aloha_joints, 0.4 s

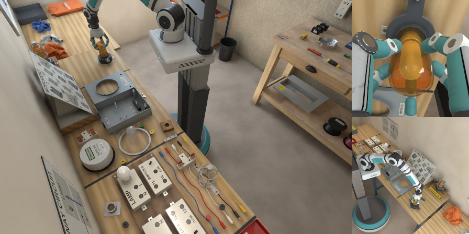R joints 50 57 81 0 42 163, 452 -478 1006, 0 -1 -100, -84 54 0, 53, tips 0 -31 146, 32 -8 146, 24 26 147, -21 30 146, -32 -10 146. Torso joints 904. Base. Camera 415 1011 1889, -22 -58 -78, -94 35 0
[0.881, 0.987, 1.422, -0.008, 0.727, 2.839, 0.33, 0.000, -0.031, 0.146, 0.032, -0.008, 0.146, 0.024, 0.026, 0.147, -0.021, 0.030, 0.146, -0.032, -0.010, 0.146, 0.904, 0.000, 0.000, 0.000]

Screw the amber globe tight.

[0.879, 0.986, 1.427, -0.007, 0.726, 2.884, 0.25, 0.000, -0.031, 0.146, 0.031, -0.008, 0.146, 0.023, 0.026, 0.147, -0.021, 0.029, 0.146, -0.031, -0.011, 0.146, 0.904, 0.000, 0.000, 0.000]
